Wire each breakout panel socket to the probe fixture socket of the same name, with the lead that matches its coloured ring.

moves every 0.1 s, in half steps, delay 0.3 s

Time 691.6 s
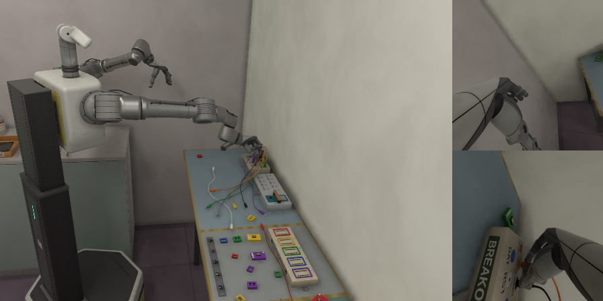C525 R557711696573561470546488588000t518539621i520559623m507549568r489547560e482629624 L415640760500600500428500431104t509510633i525388635m507387635r489387631e318626763

R505514496t502522491
R505512496t502522491
Rt502522490
Rt502522490
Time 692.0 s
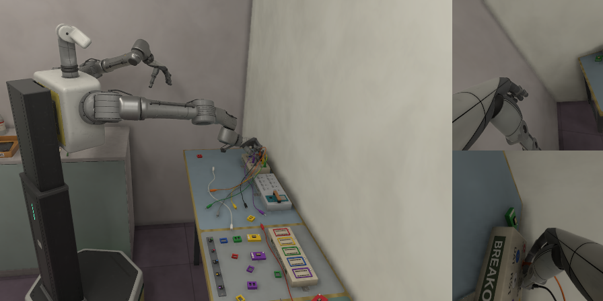C525 R557713696573561470546488588000t518539621i519559623m507549568r489547560e482631624 L415640760500600500428500431104t509510633i525388635m507387635r489387631e318626763

Rt502522490
R503512495t502522491
R502514496t502522491
R502516496t502522491
Rt502523491
R500508497498500501500t502522491i504480487
R497500500495500504500t502522491
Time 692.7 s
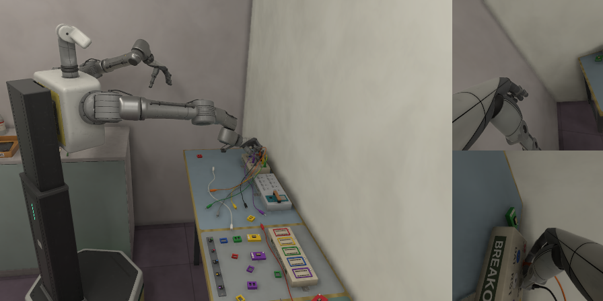C525 R557713696573561470546488588000t518539621i519559623m507549568r489547560e482631624 L415640760500600500428500431104t509510633i525388635m507387635r489387631e318626763

R496496498494500502500t502522491
R496492498496500501500t502522491
Rt502522491
Rt502519492i503482489
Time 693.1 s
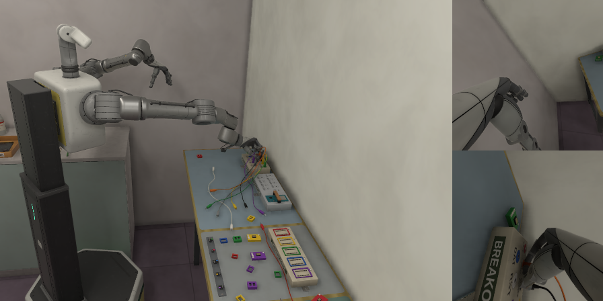C525 R557713696572561468547491588000t518539621i520559623m507549568r489547560e482630624 L416640760500600500428500431104t509510633i525388635m507387635r489387631e318626763

R496494498t502517493i503484490
Rt502519492i503482489
Rt502520491i504481488
R496496498t501510496i502490495
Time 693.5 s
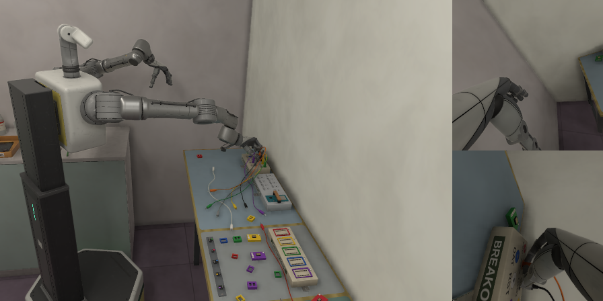C525 R557713696572561468546492588000t518539621i520559623m507549568r489547560e482629624 L416640760500600500428500431104t509510633i525388635m507387635r489387631e318626763

R498500497t500499500i500499500
Ri500501500
hold
R488482502t500500499i500501499
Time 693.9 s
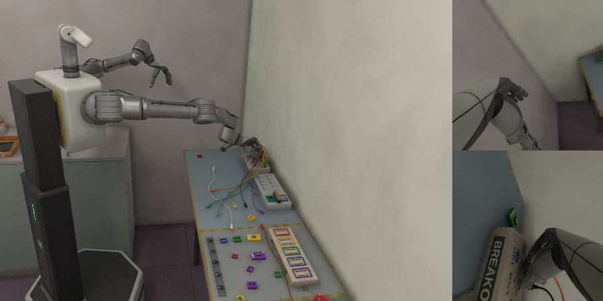C525 R557713696572561467547492588000t518539622i519559623m507549568r489547560e482629624 L416640760500600500428500431104t509510633i525388635m507387635r489387631e318626763

R472454510t500499500
R457430516505504503500t500498500i500502500
R447418519515510509500i499504500m500499504r500498503
R445416511522516515500i499504501m500498507r500499505
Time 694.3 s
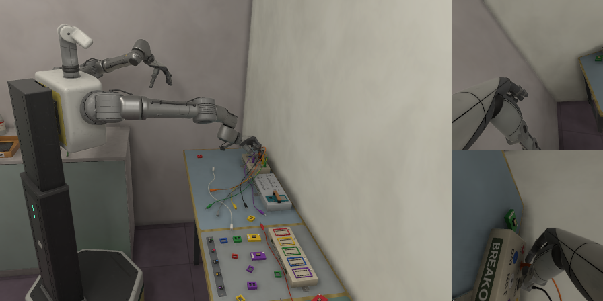C525 R555710696572561468546492588002t518537621i519561623m507549568r489547560e482628624 L416640760500600500428500431104t509510633i525388635m507387635r489387631e318626763

R448422493529520520500t500500501m500498508r500499506
R449442471533524522500t500497500i500504500m500500507r500499506
R444468452536526523500t500497500i500503500m500501505r500499505
R442486444537526524500m500500502r500498504
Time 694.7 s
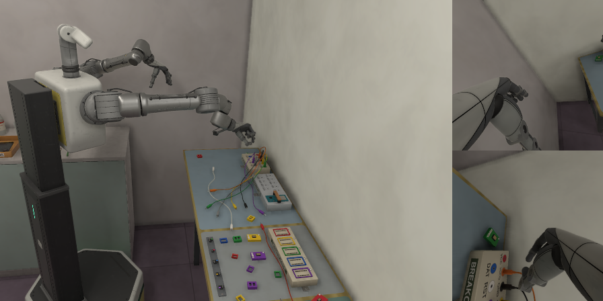C525 R544694700564571470554485583005t517535622i518565624m507547573r489546564e485616620 L415640760500600500428500431104t509510633i525388635m507387635r489387631e318626763

R444496442538526526500m499500502
R447502443537526527500
R450506443536528525500m500500501
R450508443536528525500
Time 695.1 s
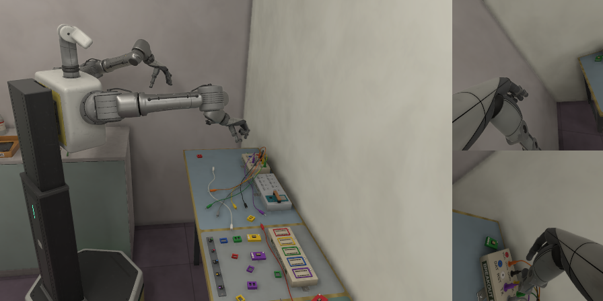C525 R531688691546587482571475566009t517533622i518569624m507547579r489544571e489609606 L416640760500600500428500431104t509510633i525388635m507387635r489387631e318626763

R450506443537526524500
R448508441538526526500
R446510441538526526500
R444514439537526524500
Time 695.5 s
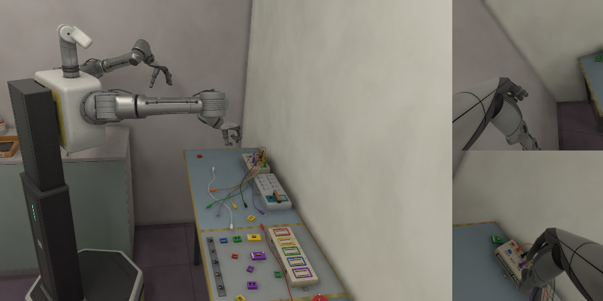C525 R519690680528596501587475543009t517532622i518569624m507547580r489543571e492610590 L416640760500600500428500431104t509510633i525388635m507387635r489387631e318626763

R443518441536526525500
R442532444536524525500
R445550449533524522500
R456564464529520520500e494544469
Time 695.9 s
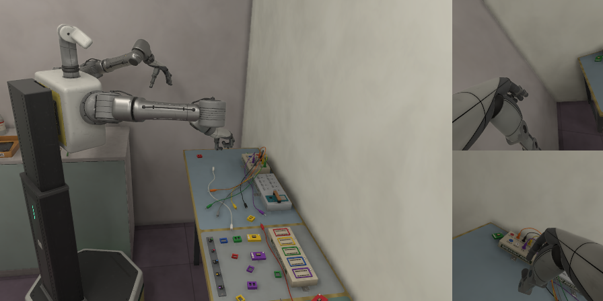C525 R505693667511595528597484516009t517532622i518569624m507547580r489543571e491614570 L416640760500600500428500431104t509510633i525388635m507387635r489387631e318626763

R472570481525516516500e494550489
R485570494516512510500
R492560503508506507500
R497540505504502502500
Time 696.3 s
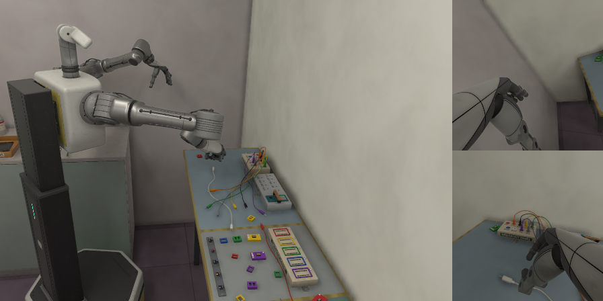C525 R496704660504589546600496500009t517532622i518569624m507547580r489543571e490620562 L416640760500600500428500431104t509510633i525388635m507387635r489387631e318626763

hold
hold
hold
R500498500
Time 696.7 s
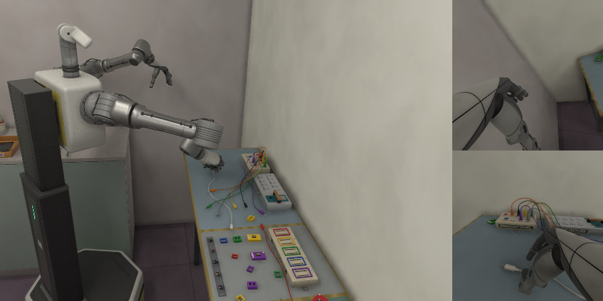C525 R495715661502586552600501495009t517532622i518569624m507547580r489543571e489630563 L416640760500600500428500431104t509510633i525388635m507387635r489387631e318626763

R501500504
R499506518500498500500
R500514533500496500500
R501520540499494498500
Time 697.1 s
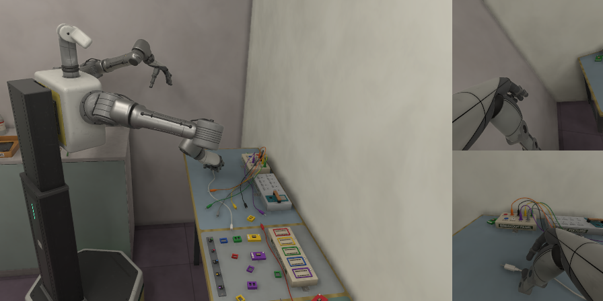C525 R495715661502586552600500495009t517532622i518569624m507547580r489543571e489630563 L416640760500600500428500431104t509510633i525388635m507387635r489387631e318626763

R501522537499494498500
R500520526
R499516511
R500512503
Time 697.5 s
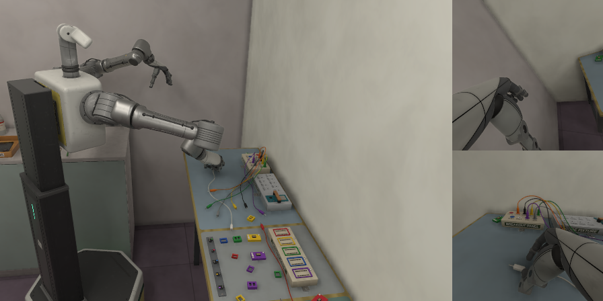C525 R496719668501586551600500499009t517532622i518569624m507547580r489543571e490633568 L416640760500600500428500431104t509510633i525388635m507387635r489387631e318626763

R498508501
R497504500
hold
Rt500500501i499500500
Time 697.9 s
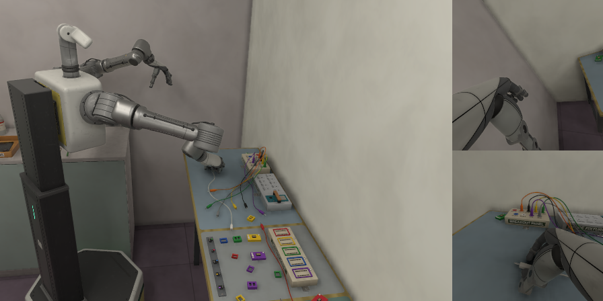C525 R496723671500586551600500500009t517532622i518569623m507547580r489543571e489637572 L416640760500600500428500431104t509510633i525388635m507387635r489387631e318626763

hold
Rt500501501i500498501
Rt501504501i501496501
Ri501495500
Rt501505500i500495500
Rt501505500i500495500
Rt501505500i500495500
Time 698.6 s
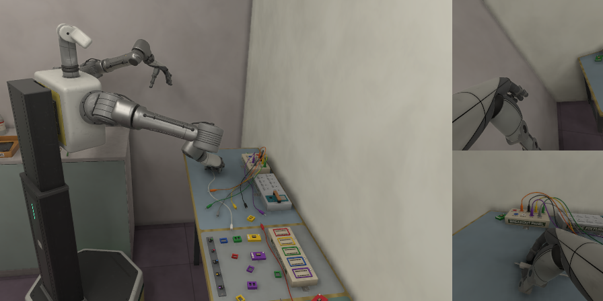C525 R496723671501586551600500500007t517534622i519568624m507547580r489543571e489637572 L415640760500600500428500431104t509510633i525388635m507387635r489387631e318626763

Rt501505500i501495500
Rt500505498i501495497
Rt501513494i502487492m500500497r500501497
Rt502521490i504479487r500500497
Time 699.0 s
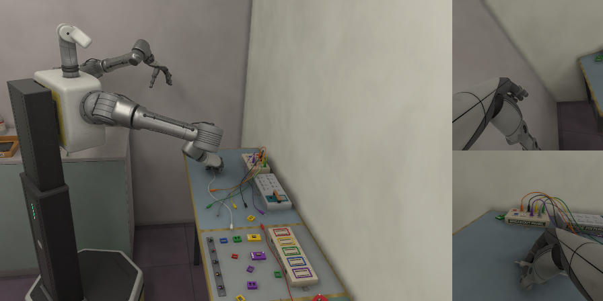C525 R496723671501586551600500500000t518539622i519562624m507547580r489543571e489637572 L416640760500600500428500431104t509510633i525388635m507387635r489387631e318626763

R499498498t502522490i504479487m500500496r500500497
R499492498t502522490m500500497r500500497
R499484498t502520492i503482490m500500497r500500497
R499472498t501514495i501487493m500500497r500500497
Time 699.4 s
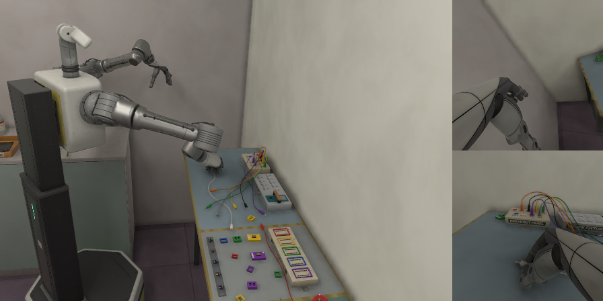C525 R496723671500586551600500500000t518540621i519561623m507547578r489544569e489637572 L416640760500600500428500431104t509510633i525388635m507387635r489387631e318626763

R497468500t501509497i501491496m500500497r500501497
R497468500t501509497i502491496m500500497r500501497
R499470498t501509496m500500497r500501497
R499482498t501509496m500500497
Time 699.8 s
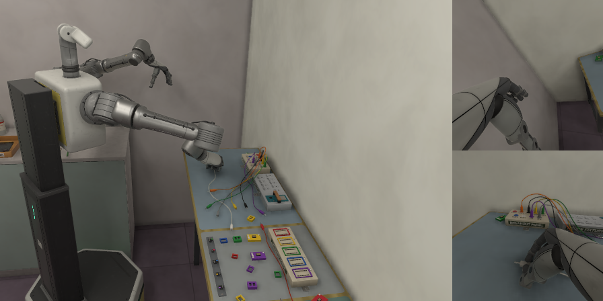C525 R496720671500586551600500500000t518540622i519561623m507547574r489544565e490635572 L416640760500600500428500431104t509510633i525388635m507387635r489387631e318626763

hold
R499498498t501510496m500501498r500502499
Rt501510496
R500490500499498498500t501509496m500502499
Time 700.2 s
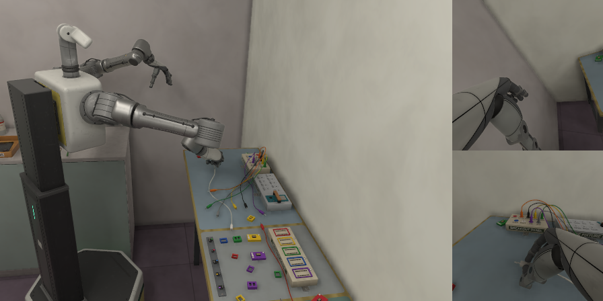C525 R496714671500586551600500500000t518540622i520561623m507547569r489545561e490632570 L416640760500600500428500431104t509510633i525388635m507387635r489387631e318626763

R502462503492496496500
R508430507481494492500
R510410510470490488500t501511496i501490494e512424531
R512402511463486486500t501513495i502487493
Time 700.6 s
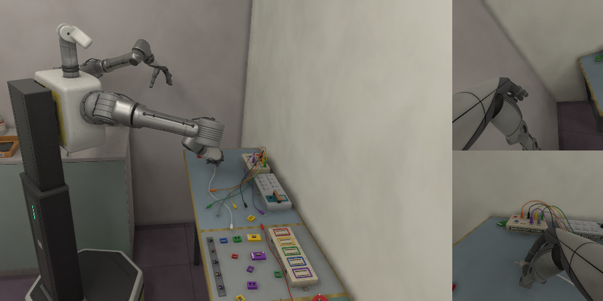C525 R496713671501587550600499501000t518540622i520561623m507549567r489547560e490631570 L416640760500600500428500431104t509510633i525388635m507387635r489387631e318626763

R510402513458484482500t502516494i503485492
R513406513454482480500t502518493i503484491
R520416515452482482500t502520491i503482489
R531424519452482482500t502522490i502479487
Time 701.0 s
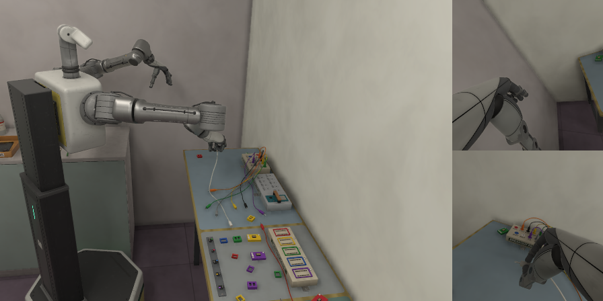C525 R499692672507596526599489512000t518540622i520561623m507549567r489547560e492613578 L416640760500600500428500431104t509510633i525388635m507387635r489387631e318626763

R544442524453482479500t502519492i501482489
R554462529453482479500t502521490i503480488
R562484530453482479500t503522490i503479487
R568502531455482479500t503521490
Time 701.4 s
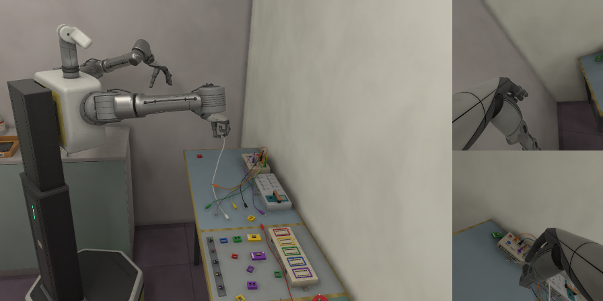C525 R505677675518598497595483528000t518541622i520561623m507549567r489547560e491603587 L416640760500600500428500431104t509510633i525388635m507387635r489387631e318626763

R568516531455482479500t503522490
R569526529455482479500t503522489
R569538529455482479500t503522489
R569548529457482478500t503522489
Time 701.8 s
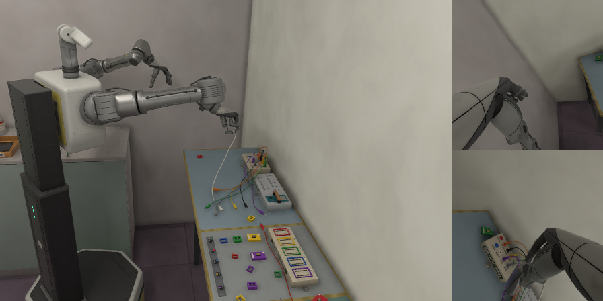C525 R520675680534588467587483546000t518541622i520561623m507549567r489547560e489600602 L416640760500600500428500431104t509510633i525388635m507387635r489387631e318626763

R568562528458482480500t503522490
R563576524464484483500t503522490
R544586516474488487500t503522489
R525586509487490490500t503522489
